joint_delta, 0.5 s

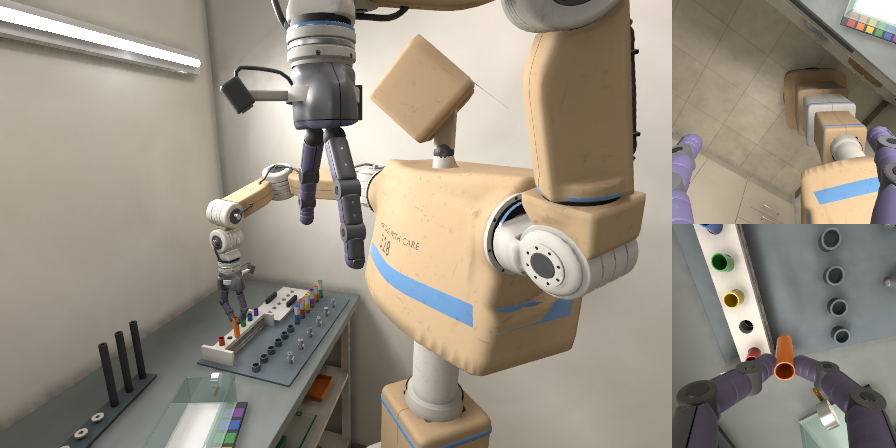R joints 94 48 -113 87 -71 5 3, 404 -389 137, -1 2 -100, -58 81 2, 10, tips 0 -13 145, 0 13 146. L joints 167 5 -147 83 -84 78 -142, 328 243 554, 0 0 -100, 0 -100 0, 126, tips 0 75 146, 0 -74 147. Torso joints 649. Base. Camera 430 564 646, -32 -91 -25, -94 33 -1

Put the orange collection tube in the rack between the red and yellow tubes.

R484488478371522536393490t500515493i500478489 L501501500501500500500500 B500500500
